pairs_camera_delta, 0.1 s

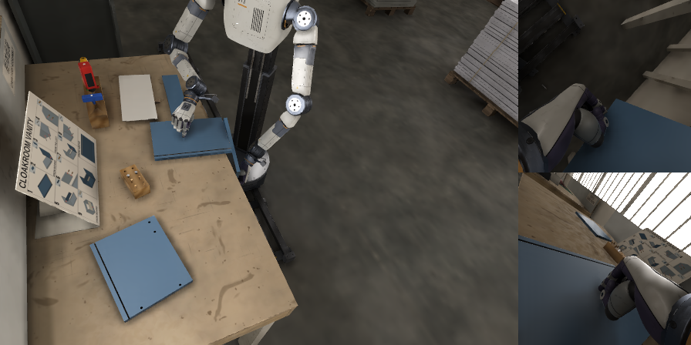R -331 -167 1393, -25 87 43, -18 40 -90, 0, tips 21 44 80, 17 49 125, 6 44 75, -10 41 66, -23 39 60. L -153 53 1583, -86 40 -32, -15 -80 -58, 0, tips 21 -45 80, 17 -51 125, 6 -44 75, -10 -40 66, -22 -39 60. Base. Camera 1888, 16 -63 -76

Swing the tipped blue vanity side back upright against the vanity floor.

R: position x=-8 y=+13 z=+17 rotation rx=+2.1 ry=+0.4 rz=+0.7 thumb thumb_x=+1 thumb_y=+1 thumb_z=+0 index index_x=+1 index_y=-7 index_z=-2 middle middle_x=+0 middle_y=-1 middle_z=+0 ring ring_x=+0 ring_y=+0 ring_z=+1 little little_x=+0 little_y=+0 little_z=+0 | L: position x=+4 y=+1 z=-19 rotation rx=-4.0 ry=+1.9 rz=+0.2 thumb thumb_x=-1 thumb_y=+1 thumb_z=+0 index index_x=-1 index_y=-2 index_z=+0 middle middle_x=+0 middle_y=+1 middle_z=+0 ring ring_x=+0 ring_y=+0 ring_z=+0 little little_x=+0 little_y=+0 little_z=+0 | base forward=+0 left=+0 turn_left=+0.0
